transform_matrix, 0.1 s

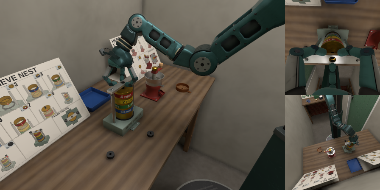R 357 426 199, 1 1 -100, 22 -97 -1, 35, tips 0 -26 136, 20 12 135, -24 14 136. Base. Camera -283 537 577, 79 -26 -55, -28 -96 3
matrix: 0.974 0.224 0.008 0.357 0.224 -0.974 0.014 0.426 0.011 -0.012 -1.000 0.199; gripper: 0.035; thumb: 0.000 -0.026 0.136; index: 0.020 0.012 0.135; middle: -0.024 0.014 0.136
base: 0.000 0.000 0.000

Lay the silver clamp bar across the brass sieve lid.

matrix: 0.975 0.222 0.008 0.357 0.222 -0.975 0.014 0.426 0.011 -0.012 -1.000 0.194; gripper: 0.020; thumb: 0.000 -0.024 0.134; index: 0.012 0.007 0.130; middle: -0.012 0.007 0.129
